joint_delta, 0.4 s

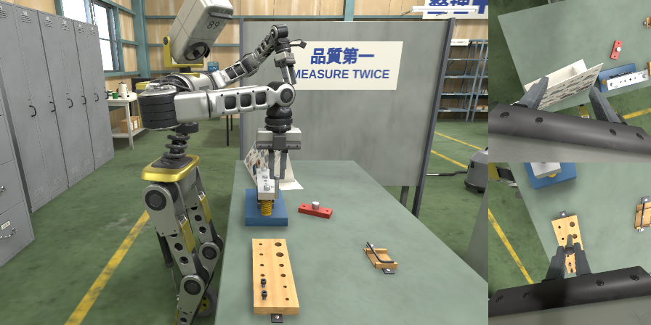R joints 88 71 -84 107 -90 94 -63, 411 -346 231, 0 -1 -100, 99 16 0, 17. L joints 118 60 -81 107 -75 103 34, 415 254 439, 28 -9 -96, -29 -96 1, 74. Torso joints 465. Base. Camera 463 -1130 509, -17 94 -30, 98 18 0

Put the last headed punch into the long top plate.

R507411495598513500688483 B500500500
